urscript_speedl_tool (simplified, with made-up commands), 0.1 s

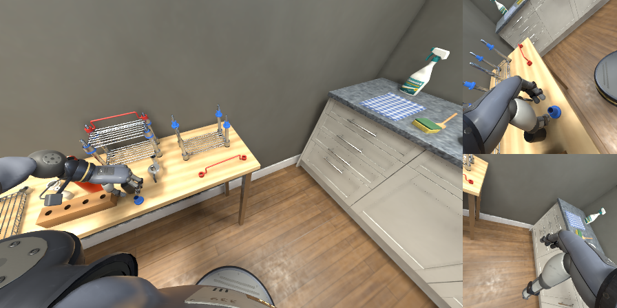R 503 255 86, 0 100 0, 10 0 100, 96, tips 15 -12 123, 21 106 124, 4 106 125, -13 107 122, -28 104 102. L -364 500 275, 0 100 0, -92 0 -40, 30, tips 15 -24 124, 24 -69 125, 7 -69 125, -10 -40 66, -21 -39 59. Camera 576, 0 74 68, 100 0 0

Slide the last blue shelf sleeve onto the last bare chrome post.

right: speedl(in_tool([0.000, 0.000, 0.000, 0.00, 0.00, 0.00]), a=5)
right: rq_move(0)
right: set_thumb([0.000, 0.000, 0.000])
right: set_index([0.000, 0.000, 0.000])
right: set_middle([0.000, 0.000, 0.000])
right: set_ring([0.000, 0.000, 0.000])
right: set_little([0.000, 0.000, 0.000])
left: speedl(in_tool([-0.005, -0.007, 0.077, 0.00, 0.00, 0.00]), a=5)
left: rq_move(175)
left: set_thumb([0.000, 0.000, 0.000])
left: set_index([0.000, 0.000, 0.000])
left: set_middle([0.000, 0.000, 0.000])
left: set_ring([0.000, 0.000, 0.000])
left: set_little([0.000, 0.000, 0.000])
